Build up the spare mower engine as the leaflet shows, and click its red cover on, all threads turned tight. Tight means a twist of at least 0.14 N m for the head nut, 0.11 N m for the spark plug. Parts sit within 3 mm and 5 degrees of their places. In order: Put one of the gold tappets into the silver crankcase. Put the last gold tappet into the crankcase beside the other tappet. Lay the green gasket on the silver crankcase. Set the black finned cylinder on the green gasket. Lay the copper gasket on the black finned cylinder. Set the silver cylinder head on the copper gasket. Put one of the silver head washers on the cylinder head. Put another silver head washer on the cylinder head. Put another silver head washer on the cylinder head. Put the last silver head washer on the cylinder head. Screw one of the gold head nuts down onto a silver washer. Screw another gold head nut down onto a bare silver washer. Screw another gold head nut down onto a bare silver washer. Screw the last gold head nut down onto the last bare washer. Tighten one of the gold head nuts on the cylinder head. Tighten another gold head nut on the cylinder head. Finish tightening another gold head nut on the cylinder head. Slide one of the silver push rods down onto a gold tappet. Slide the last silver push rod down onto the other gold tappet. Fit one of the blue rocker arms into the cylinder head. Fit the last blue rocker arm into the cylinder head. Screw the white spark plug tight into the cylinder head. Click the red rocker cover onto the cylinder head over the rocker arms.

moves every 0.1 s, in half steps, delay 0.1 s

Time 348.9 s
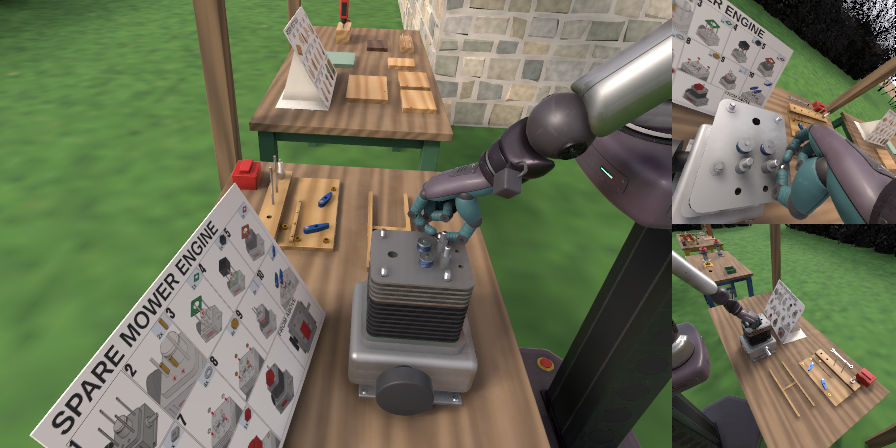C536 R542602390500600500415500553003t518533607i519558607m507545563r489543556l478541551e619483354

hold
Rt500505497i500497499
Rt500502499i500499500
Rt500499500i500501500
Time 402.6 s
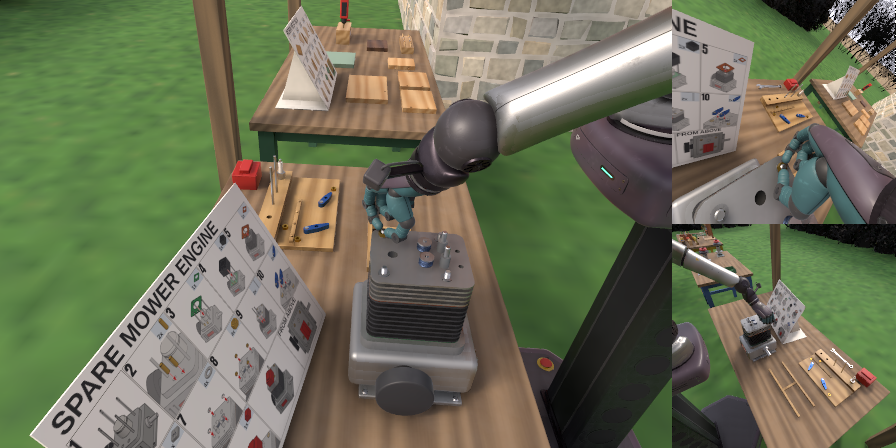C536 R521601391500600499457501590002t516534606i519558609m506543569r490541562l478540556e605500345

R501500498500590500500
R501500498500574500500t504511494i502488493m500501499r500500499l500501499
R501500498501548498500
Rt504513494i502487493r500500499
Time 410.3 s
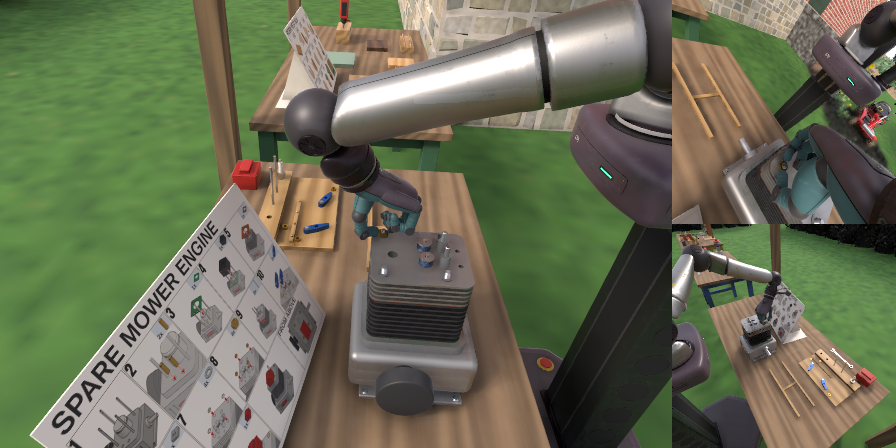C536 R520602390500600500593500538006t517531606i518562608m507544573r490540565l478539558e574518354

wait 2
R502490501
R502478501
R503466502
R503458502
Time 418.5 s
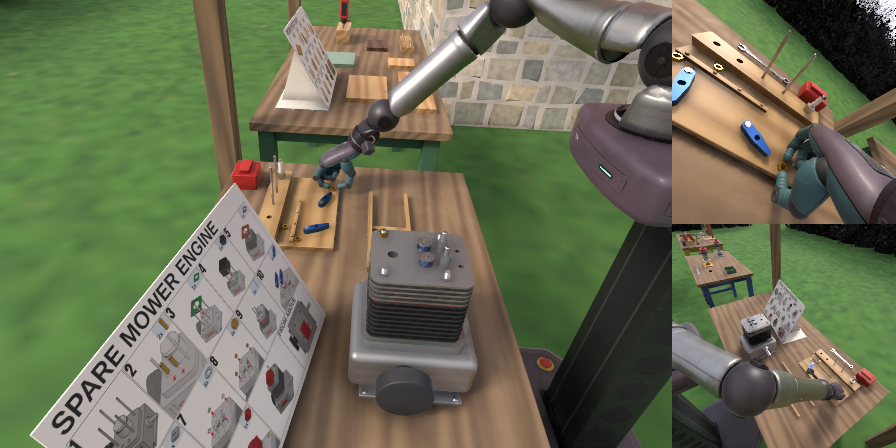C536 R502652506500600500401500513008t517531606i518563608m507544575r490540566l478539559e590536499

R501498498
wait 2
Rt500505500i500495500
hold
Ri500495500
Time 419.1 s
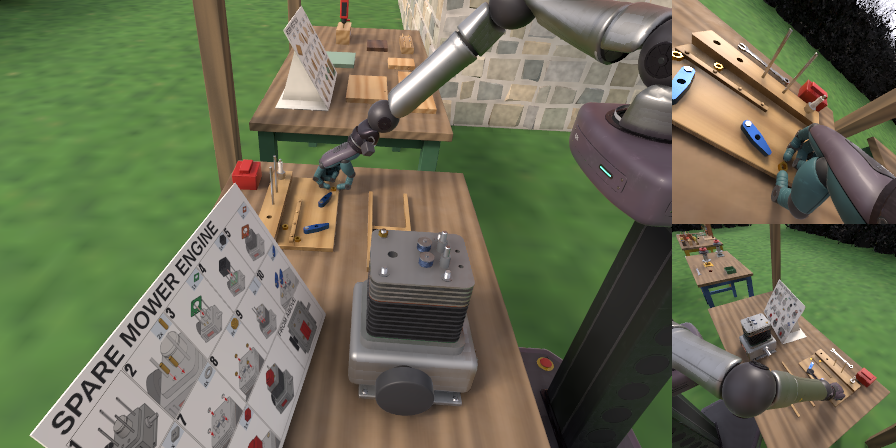C536 R502653506500600500401500513004t517533606i518561608m507544575r490540566l478539559e590537499

Ri501494500
Rt500498500i500498499
Rt501501498i501496497m500500498r500501499l501500499
R501498498m500500497r500500497l501500497
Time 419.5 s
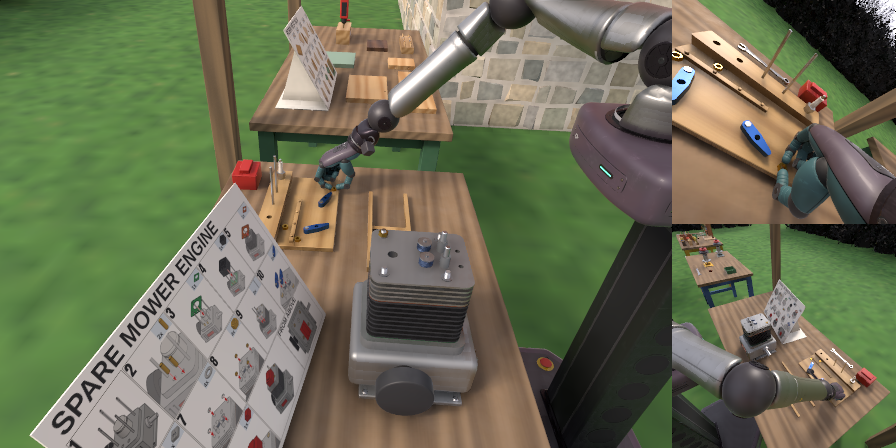C536 R502652506500600500401500513002t517533607i518557608m507544575r490540566l478539559e590536499

R501492498t501505498i501496498m500500497
R501484498m500500497r500500497
R501476498t500505498i501495498m500500497r500500497l500500498
R503470500t500506497i501494498m500500497l501501498
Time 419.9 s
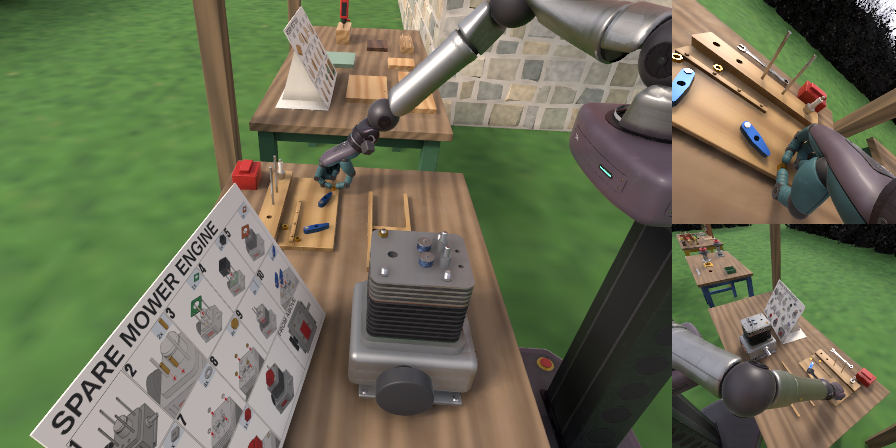C536 R502651506500600500401500513002t518534606i519557608m507544571r490540562l479539556e590536499

R503464500t500507496i501493497m500500497r500500497l501501498
R501466498t500508496m500500497r500501497l501501498
R502476497
Rm500500497r500501498l500500498
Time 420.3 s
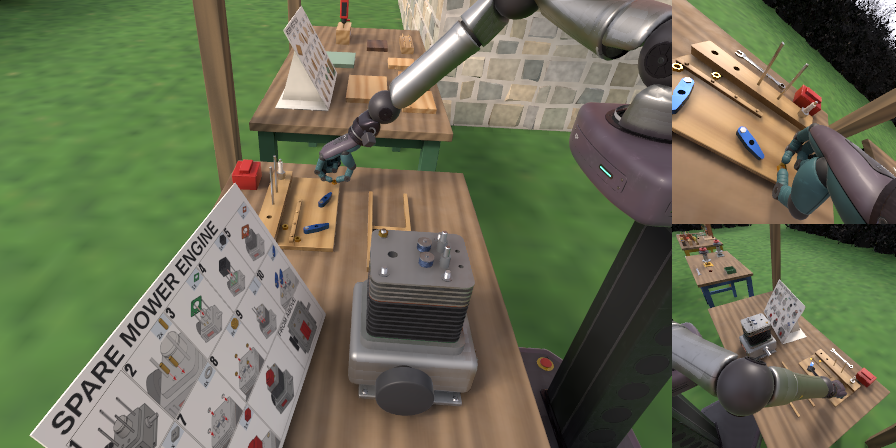C536 R502646506500600500401500513002t517534606i519557609m507544567r490540559l479540553e591532499

hold
hold
R502468497t501508496m500501498r499501498l500501499
R503436495
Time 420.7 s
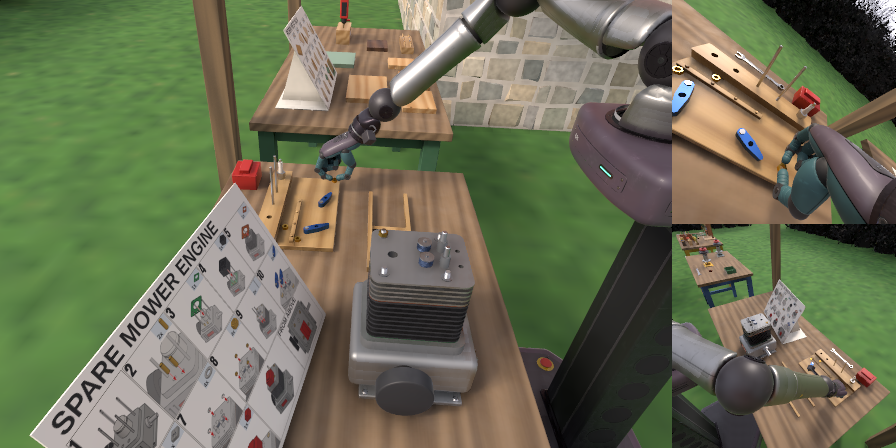C536 R502645506500600500401500513001t517534606i519557609m507544564r490541558l479540552e591531499

R508398489
R515376479r500502499
R525366461500498500500
R535368446
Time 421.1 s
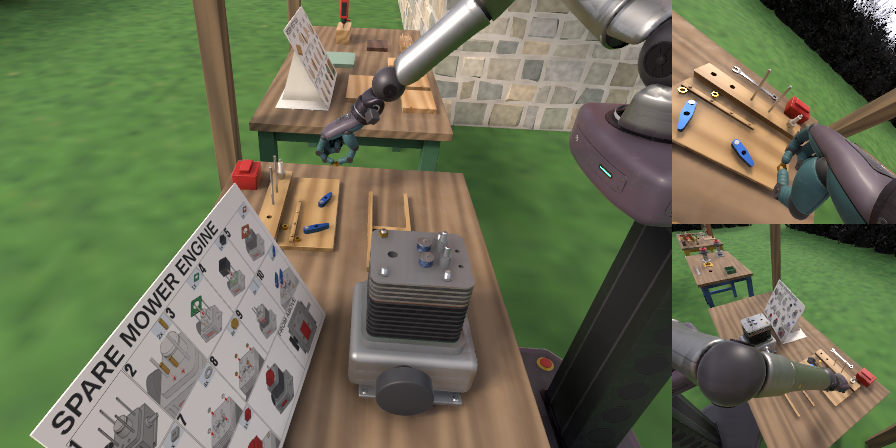C536 R503630504500600500401500513002t517534606i519557609m507545563r490543556l478541551e594519498

R548380428500496500500
R557394415
R566414400498496499500
R571432389498496499500
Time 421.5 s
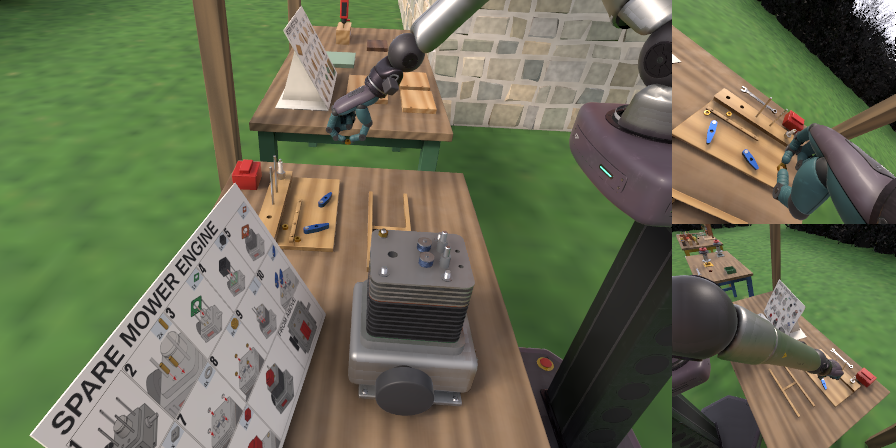C536 R510611493499600500401499511002t517534606i519557609m507545563r490543556l478541551e598497490

R577450380
R579464377500496500500
R579474374500494500500
R579480374500492500500
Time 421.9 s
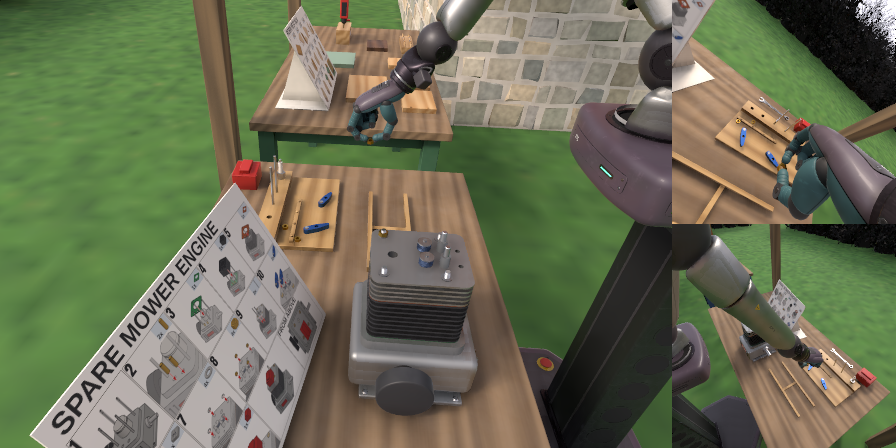C536 R522603474500600500400500508002t517534606i519557609m507545563r490543556l478541551e593477470

R574484371500488500500
R566486368500484500500
R555488363500476500500
R546488361498468499500
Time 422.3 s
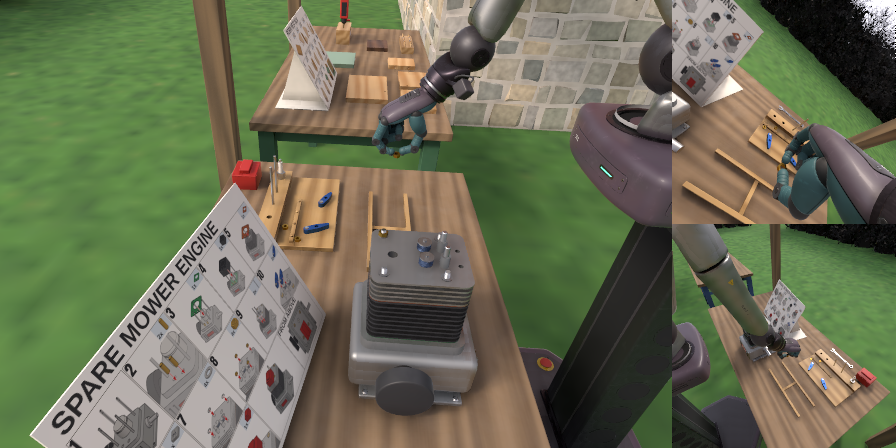C536 R533600453499600500400499502002t517534606i519557609m507545563r490543556l478541551e590467451

R535488360498460499500
R523488362498454499500
R510490370500450500500
R502490379500448500500
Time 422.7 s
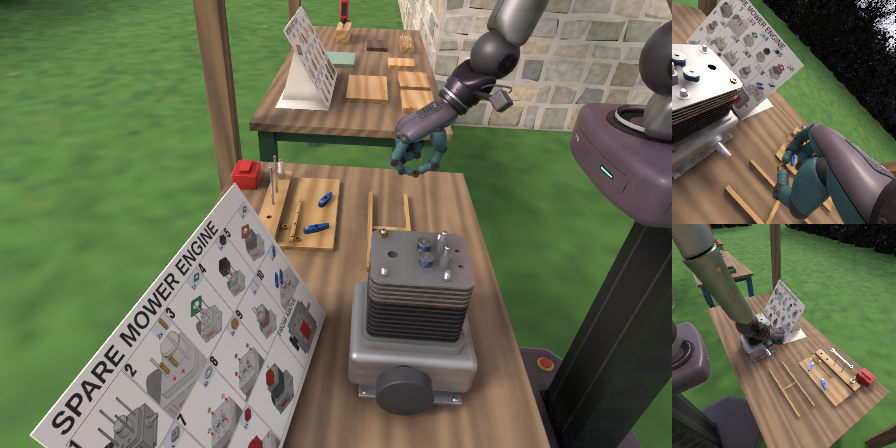C536 R538599431500600500402500480002t517534606i519557609m507545563r490543556l478541551e591463441

R491490391500448500500
R485490399500448500500
R480492407498450499500
R478492413498450499500
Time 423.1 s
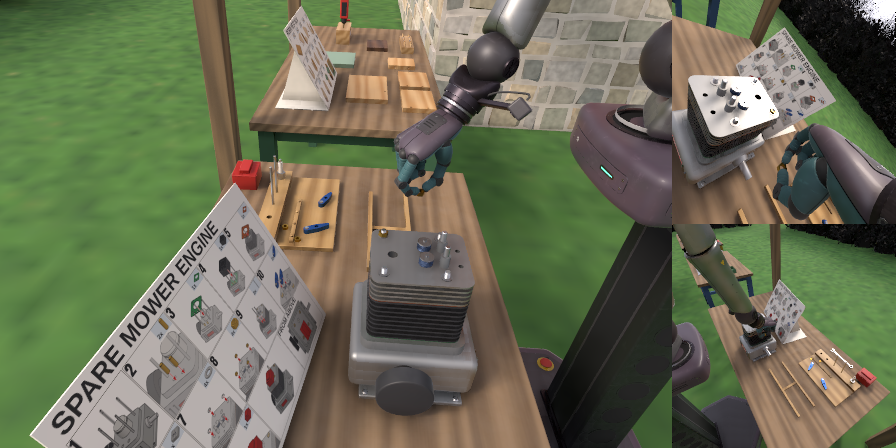C536 R537597413500600501412500453002t517534606i519557609m507545563r490543556l478541551e590463439

R477494428498454499500e478532563
R479494439500460500500e479546585
R481496447500464500500e478580636
R476494447499464502500e473626677
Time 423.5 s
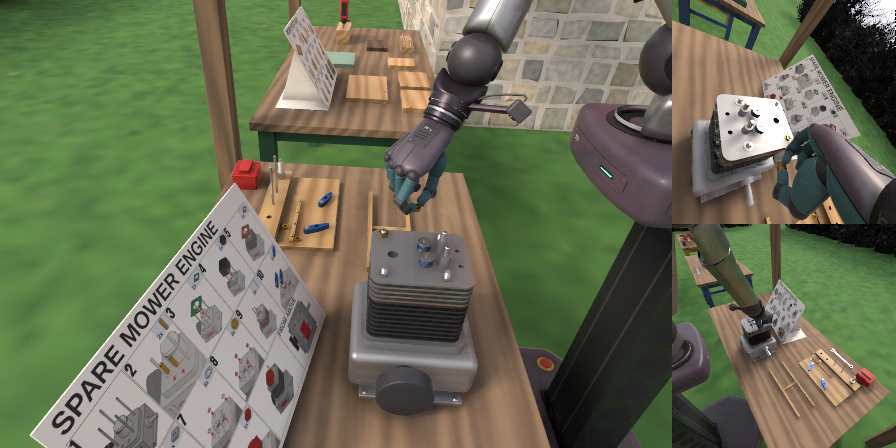C536 R533597401501600501426501432002t517534606i519557609m507545563r490543556l478541551e587468448

R471490443498462503500e467652675
R466486437498456503500e458658637
R468486431498452503500e448650588
R470488425497450500500e437636548
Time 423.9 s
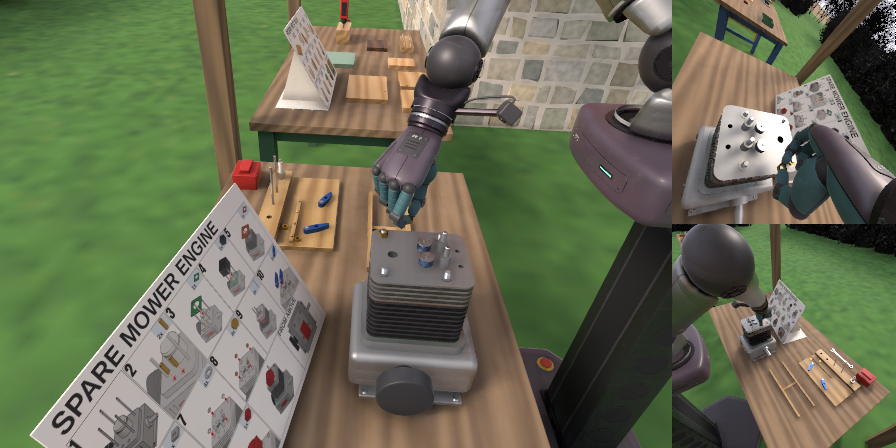C536 R528596392500600501443501418002t517534606i519557609m507545563r490543556l478541551e581489474

R471490423497450500500e431624518
R469494422498448499500e426612494
R469496422500448500500e424602476
R471498426500450500500
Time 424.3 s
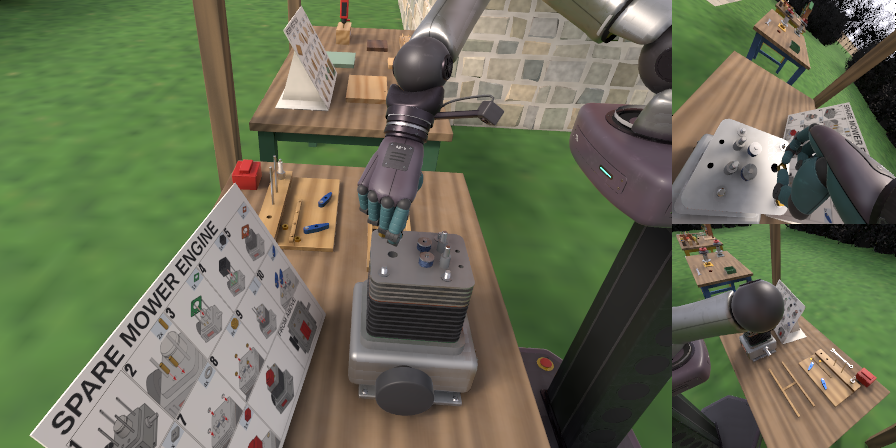C536 R523595380500600500468500405002t517534606i519557609m507545563r490543556l478541551e571509479

R476500434499456502500t502508496l500501500
R483506451499468502500
R491516471499480502500
R496518488
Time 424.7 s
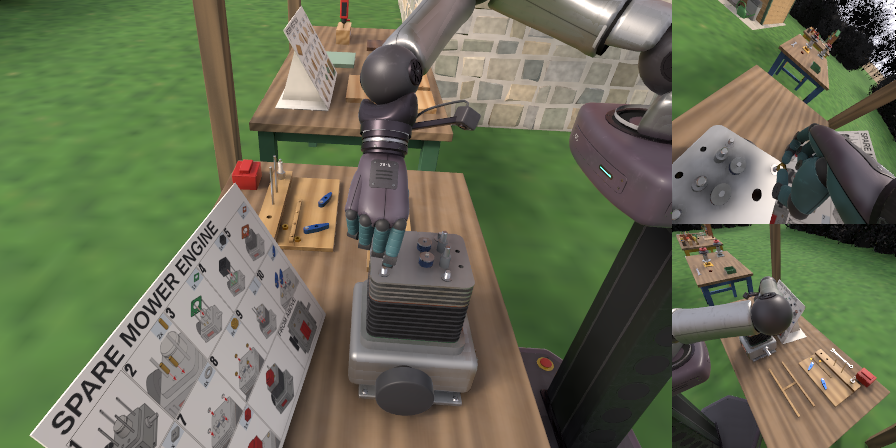C536 R519595370500600500490500400002t518534606i519557609m507545563r490543556l478542551e560522473

hold
R500506500500500500500
hold
hold
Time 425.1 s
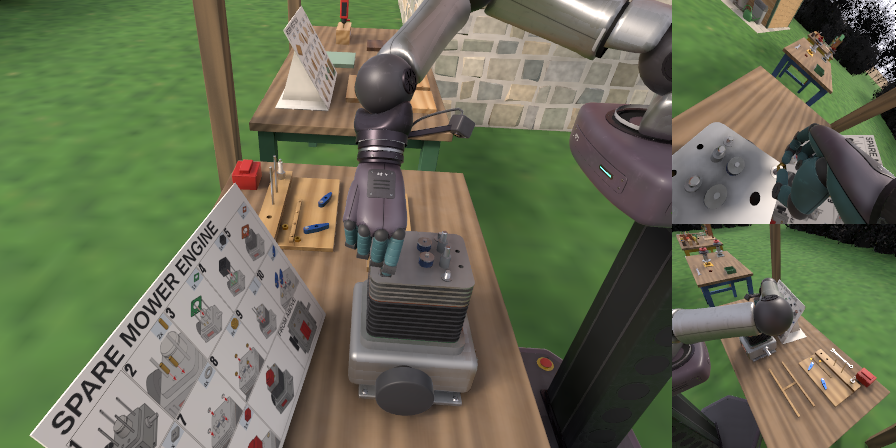C536 R518597369500600500493500400002t518534606i519557609m507545563r490543556l478542551e558524472

hold
hold
hold
R503498502
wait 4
Re499468487
Re500436473
Re502412462
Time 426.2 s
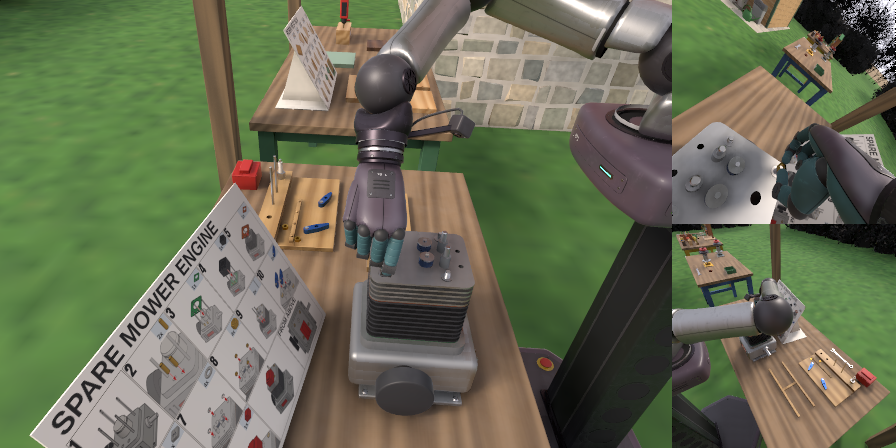C536 R518598369500600500493500400002t518534606i519557609m507545563r490543556l478542551e558523472

Re504408456
Re505414452
Re506422450
Re507428449
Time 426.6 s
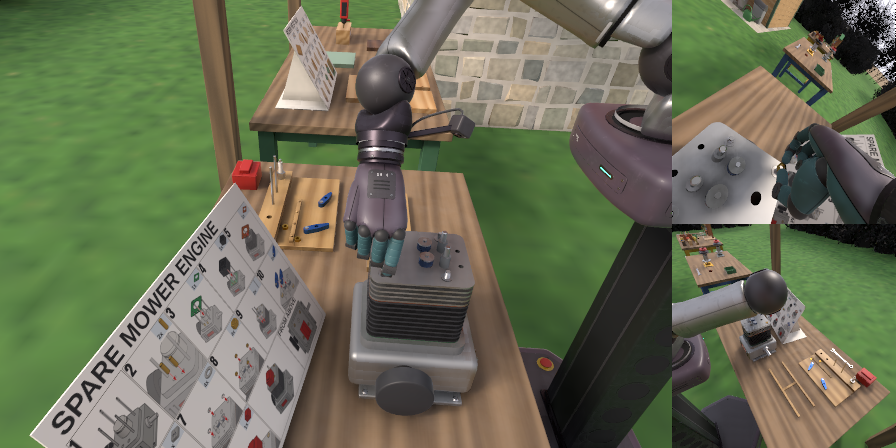C536 R519598369500600500493500400002t518534606i519557609m507545563r490543556l478542551e559509465

Re507436449
Re507440449
Re505454457
hold
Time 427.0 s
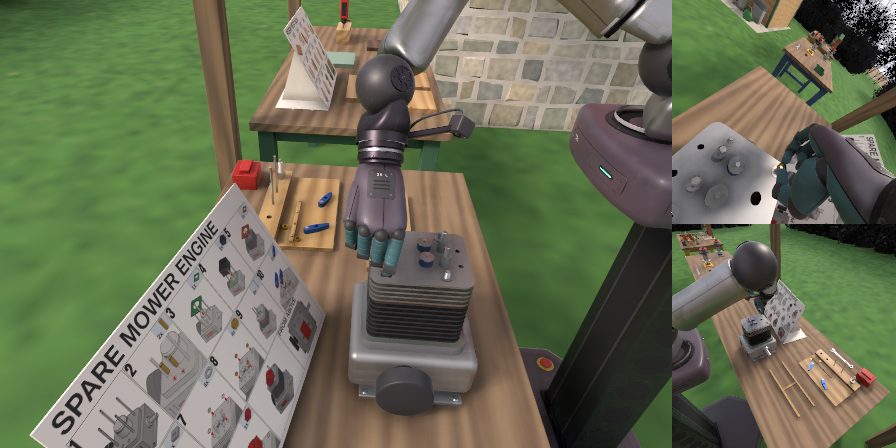C536 R518598369500600500493500400002t518534606i519557609m507545563r490543556l478542551e560498457

hold
hold
hold
hold
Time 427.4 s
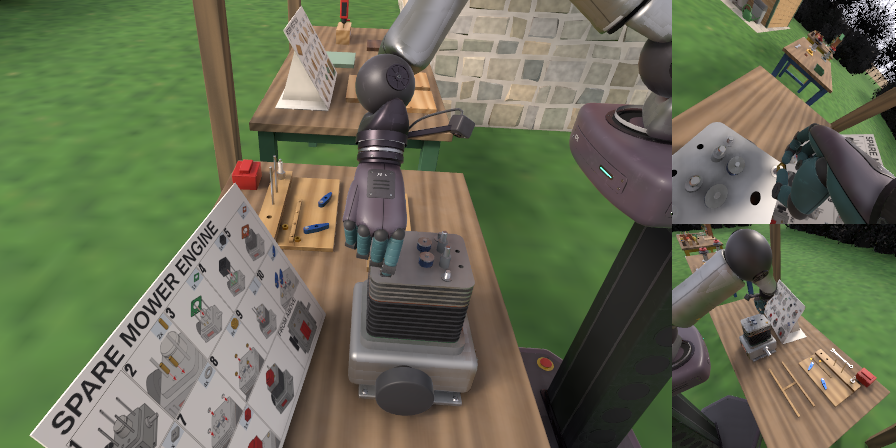C536 R518598369500600500493500400002t518534606i519557609m507545563r490543556l478542551e561494454

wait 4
R502500501500500497500
R500500503499500494500
hold
R502500501499500494500
R502500501499500494500
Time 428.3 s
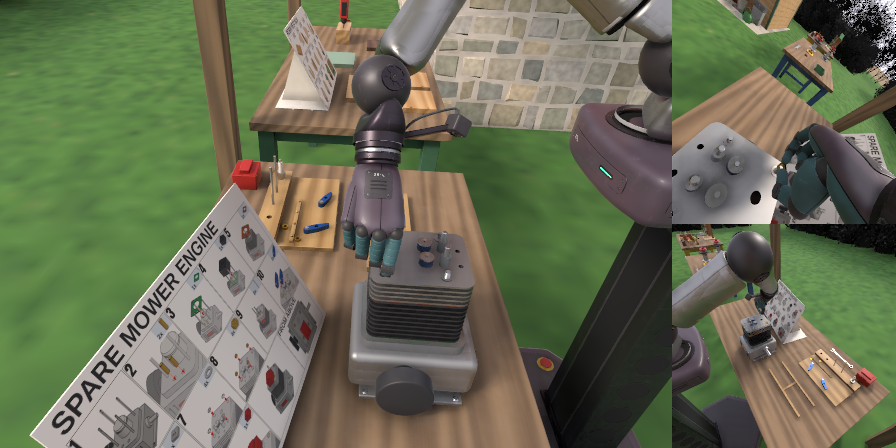C536 R518598369502600500493500400002t518534606i519557609m507545563r490543556l478542551e560495454

hold
R502498501498500496500
R502498501498500496500
R502498501499500494500
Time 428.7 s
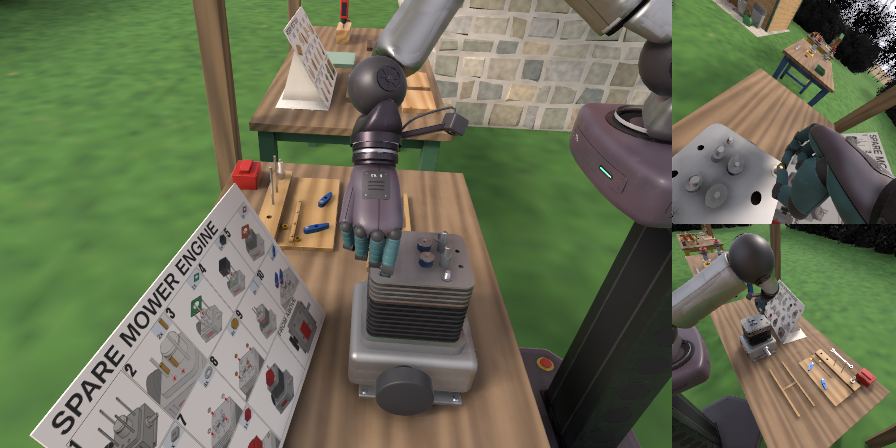C536 R518598369505600499493499400002t518534606i519557609m507545563r490543556l478542551e560496454

R502500501499500494500
R502500501499500494500
R502500501499500494500
hold
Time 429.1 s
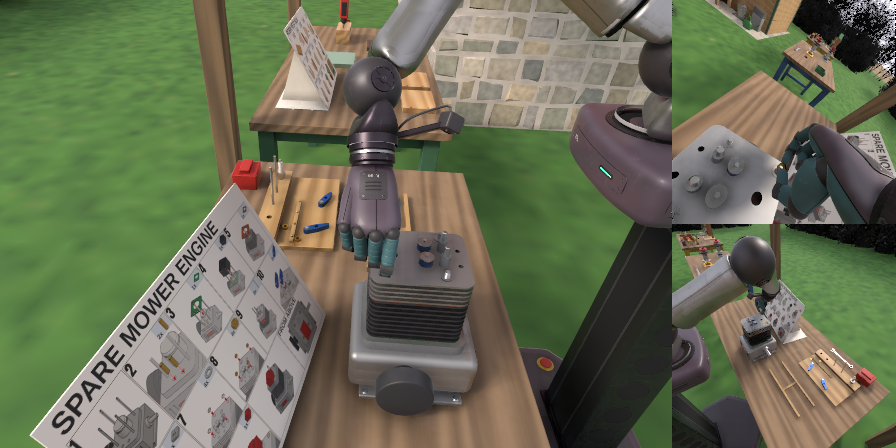C536 R518598369508600498493499400002t518534606i519557609m507545563r490543556l478542551e559498455

R500500500498500496500
R502500501498500496500
R500500503499500494500
R500500503499500494500
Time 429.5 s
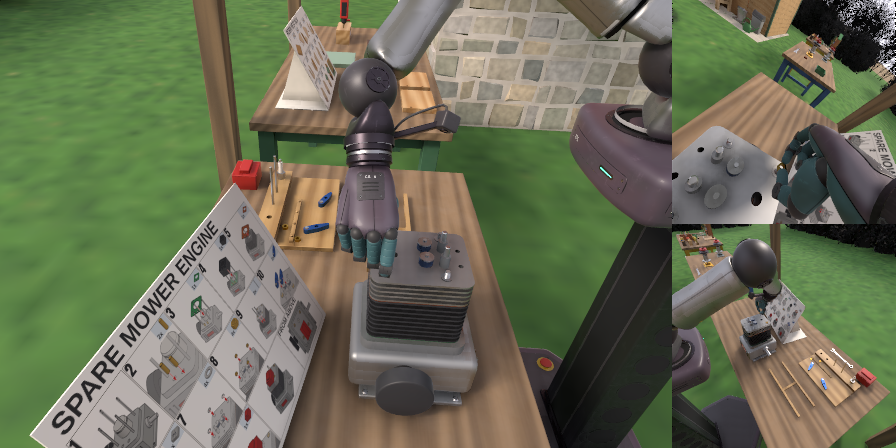C536 R518598369510599498493498400002t518534606i519557609m507545563r490543556l478542551e558499455

R502502501
R502504501498500496500
R502506501
R502506501500500500500
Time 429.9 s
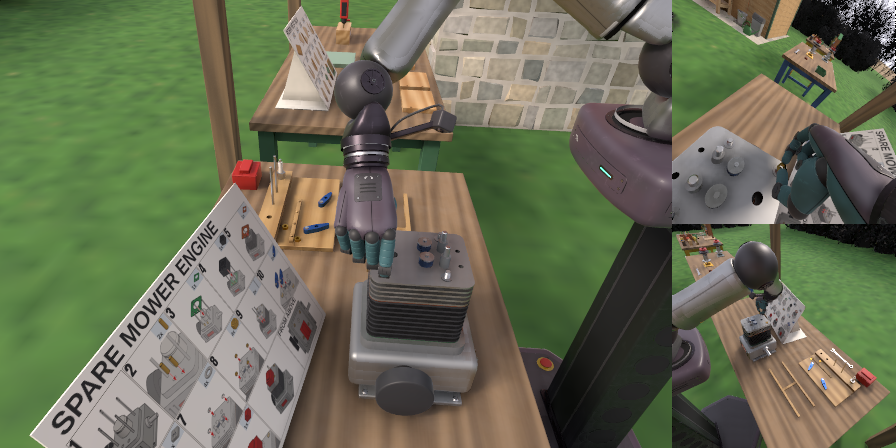C536 R518599369513599497493498400002t518534606i519557609m507545563r490543556l478542551e558500455

R502504501500500503500
R503502500501500506500
R502502501501500506500
R502500501501500506500
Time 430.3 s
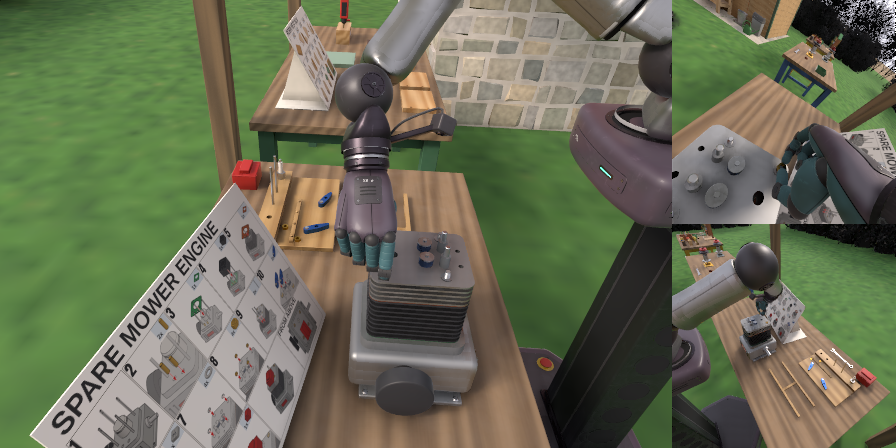C536 R518600369512599497493498400002t518534607i519557609m507545563r490543556l478542551e557501455

R502500501501500506500
R502500501501500506500
R502500501501500506500
R502498501501500506500
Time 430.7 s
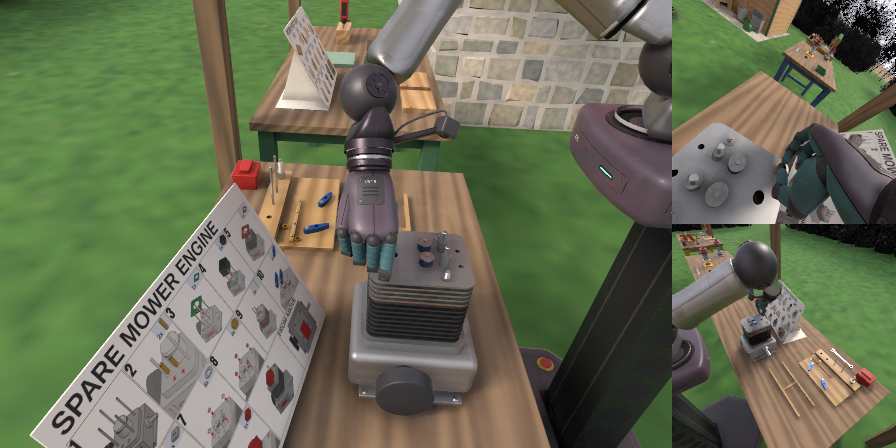C536 R518600369509600498493498400002t519534607i519557609m507545563r490543556l478542551e558500455

R503500500501500506500
R503500500501500506500
hold
R502500501502500504500t500507496
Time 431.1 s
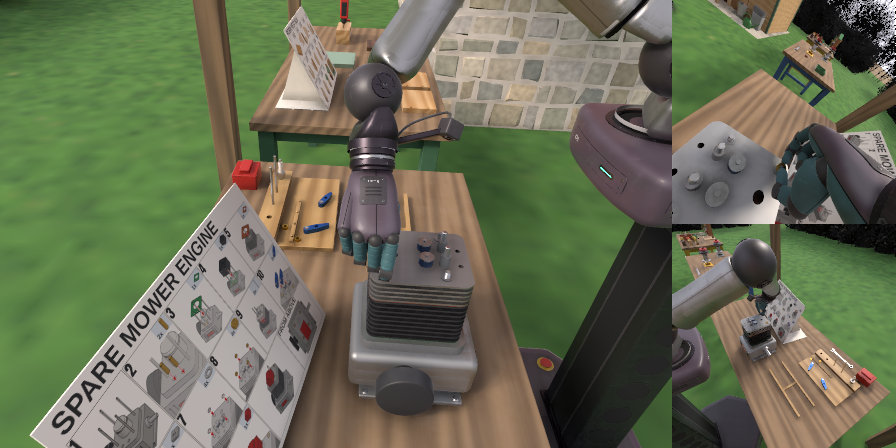C536 R518600369506600498493499400002t519534607i519557608m507545563r490543556l478542551e558499455

R502500501502500504500
R502500501501500506500
R503500502501500506500
R503500502501500506500
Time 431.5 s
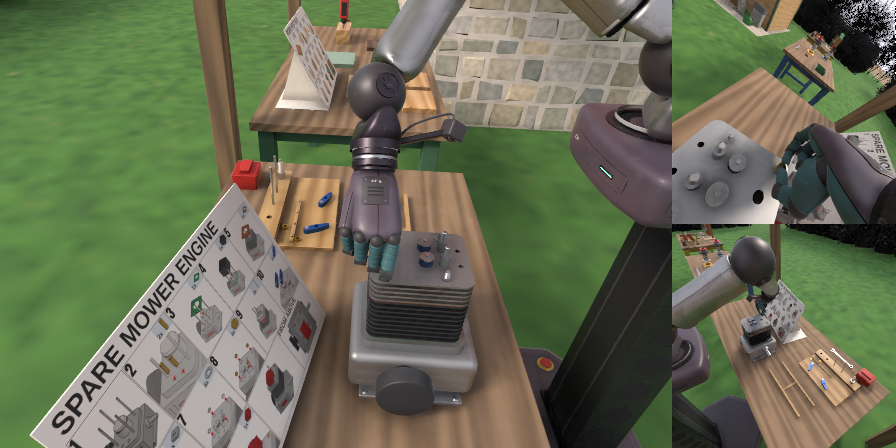C536 R518600369504600499493499400002t519534607i519557608m507545563r490543556l478542551e559498454

R502502501501500506500
R503502500501500506500
hold
hold
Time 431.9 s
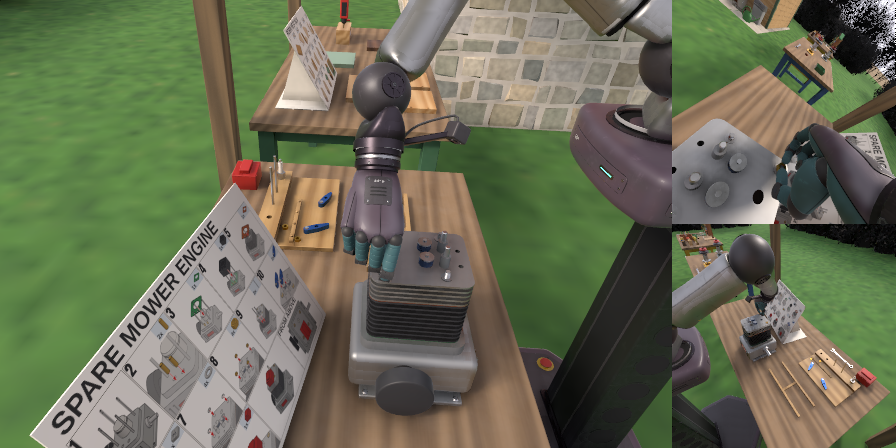C536 R518600369501600500493500400002t519534607i519557608m507545563r490543556l478542551e559497454

hold
hold
R502502501500542500500
R503502502501584498500
R503502502501616498500
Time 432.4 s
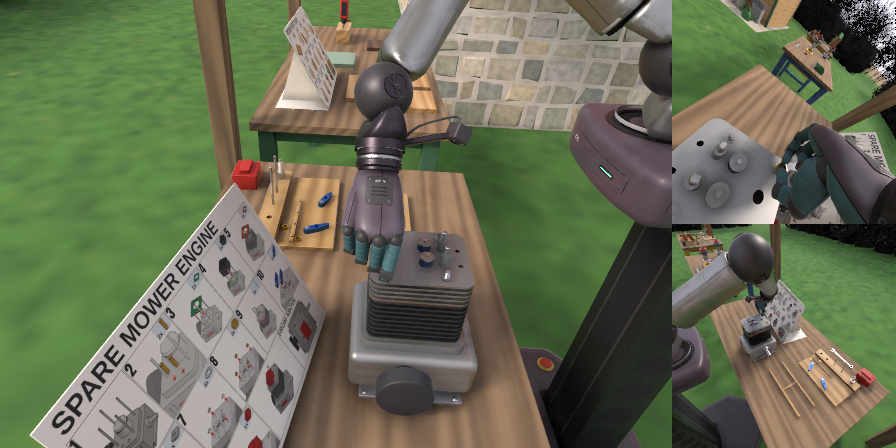C536 R518600369500600500489500401002t518534606i519557608m507545563r490543556l478542551e560495453

R505502503500624500500
R505502503499618502500
R502500504500610503500e559424309
R502500504500602503500
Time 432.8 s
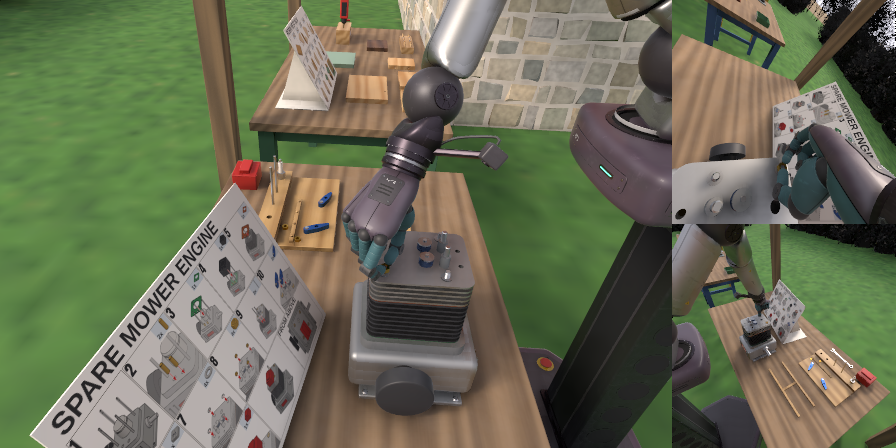C536 R518600370501600500432501426002t517534606i519558608m507545563r490543556l478542551e567477432

R502500504502592501500
R502500504502582501500
R503500502502574501500
R503500502502570501500
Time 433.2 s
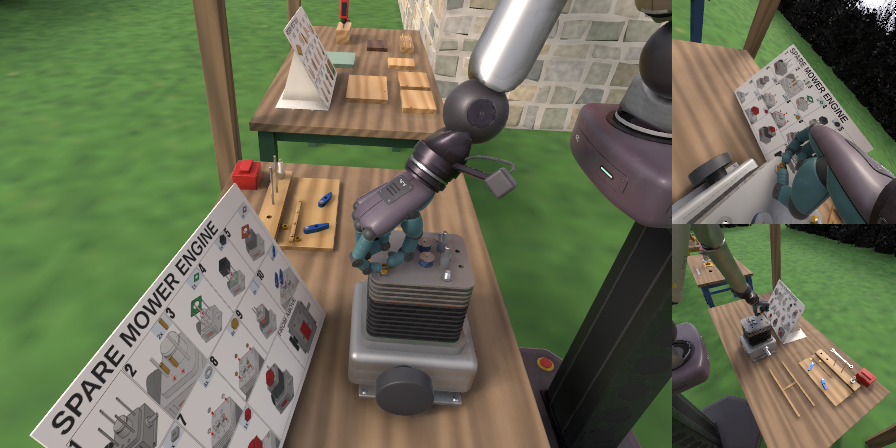C536 R518600370501600499405501470002t517534606i519558608m507545563r490543556l478542551e577470405

R503500502502566501500e573516358
R502498501500562503500e554518396
R502498501500556503500e523512450
R502500501499554502500
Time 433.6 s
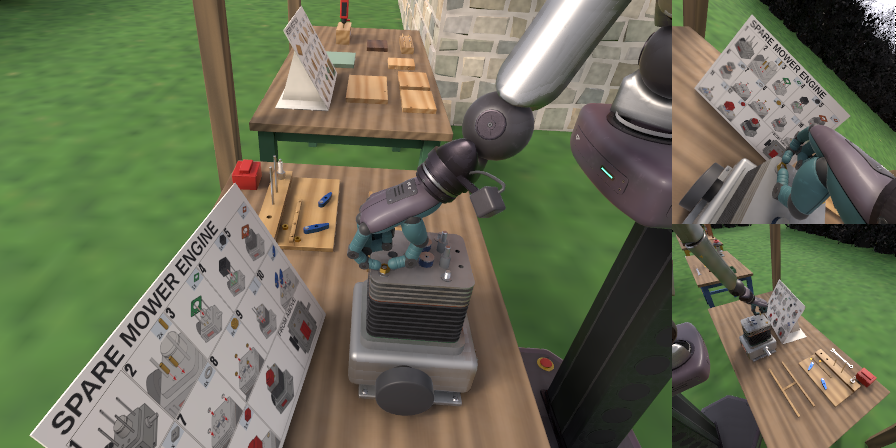C536 R519600370500600500400500506002t518534606i519557609m507545563r490543556l478542551e587471383

R502500501500554500500
R502500501500562500500
R502500501501586498500
R503500502500612497500
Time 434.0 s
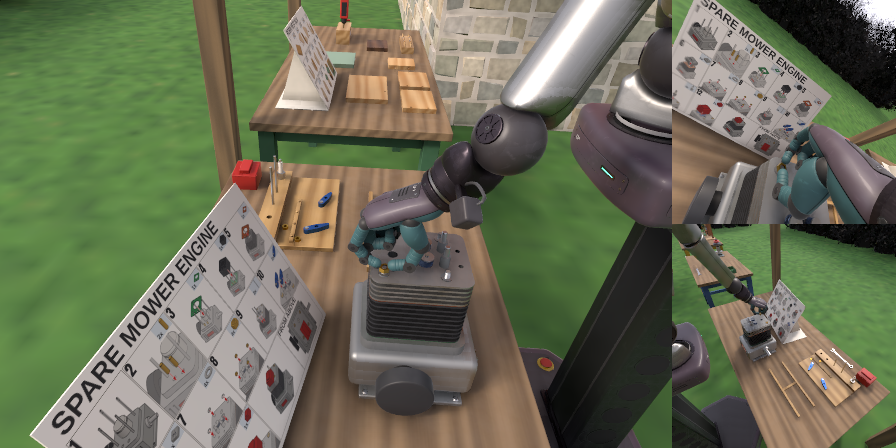C536 R519600370499600500405499531002t518534606i519557609m507545563r490543556l478542551e587473381

R504502501500630497500
R506502499500638497500
R506502499498640499500
R505502496498642499500e417568510
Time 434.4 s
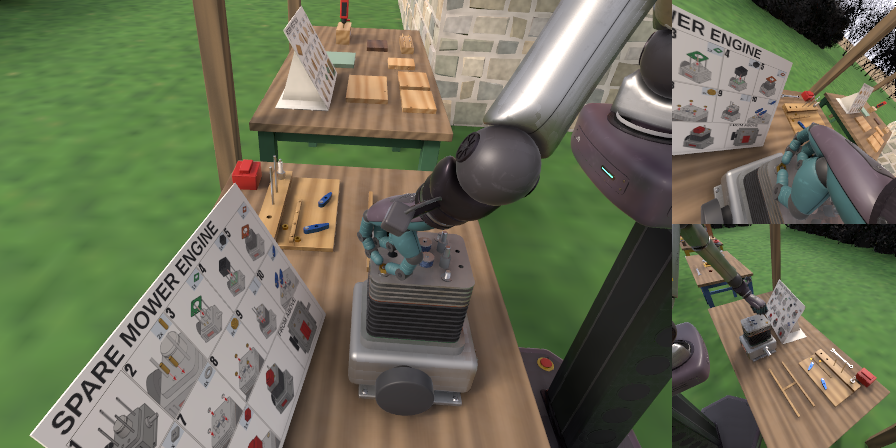C536 R519600370499600500446499584002t517533607i519557609m507545563r490543556l478542551e581478379

R505502496498642499500e395574546
R503502495498642499500e382578578
R502502497498642499500e384582599
R502502497498642499500e392584615
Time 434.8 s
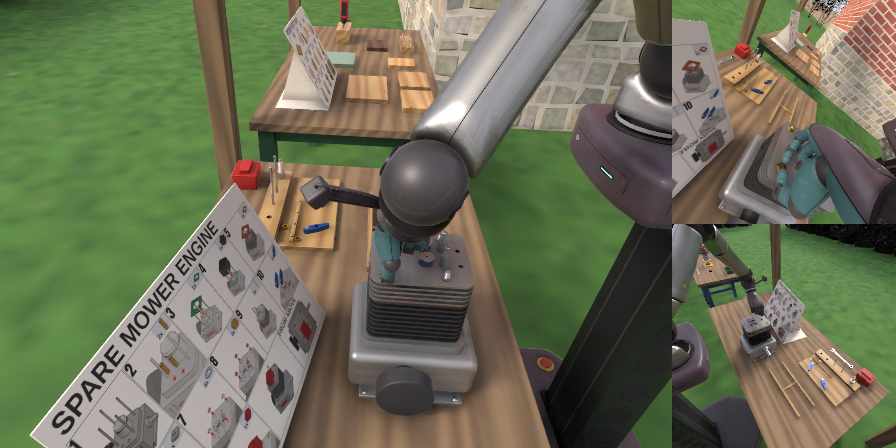C536 R520600370499600500521500598002t517534606i519557608m507545563r490543556l478542551e567488384

R500502497498642499500e405584629
R500500497498628499500e423576627
R500500500500590497500
hold
